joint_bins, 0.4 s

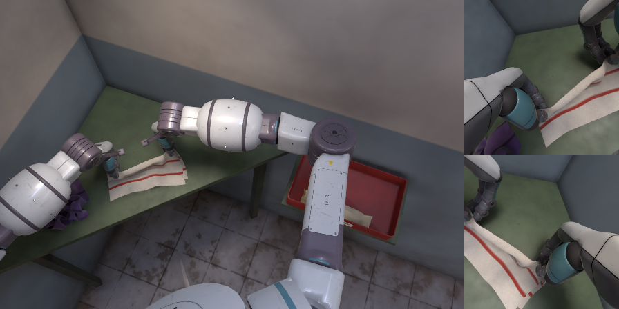R joints 104 41 -88 99 66 -72 54, 742 -114 63, -32 -1 -95, 94 13 -32, 0, tips 23 52 151, 30 70 154, 6 69 153. L joints 100 38 -83 99 63 -77 56, 735 83 64, -33 0 -94, -94 11 33, 0, tips 22 -52 151, 29 -70 154, 6 -68 153. Torso joints 453. Base. Camera 111 -87 1286, 40 -16 -90, -38 -92 0

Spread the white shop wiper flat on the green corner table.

125 119 129 105 140 128 113 0 128 128 128 128 128 128 128 128 128 127 119 128 105 139 129 113 0 128 128 128 128 128 128 128 128 128 128 128 128 128
